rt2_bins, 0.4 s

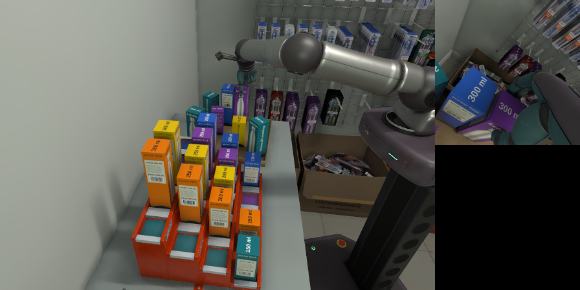R 410 -512 182, 0 0 -100, -37 -93 0, 48, tips 15 15 124, 24 77 125, 7 77 125, -10 40 63, -21 39 57. Base. Camera 731 596 721, -16 -80 -59, -98 18 1

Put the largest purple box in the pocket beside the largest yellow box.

0 128 128 189 128 128 128 169 128 129 128 128 126 128 127 126 128 128 128 125 128 128 125 128 128 128
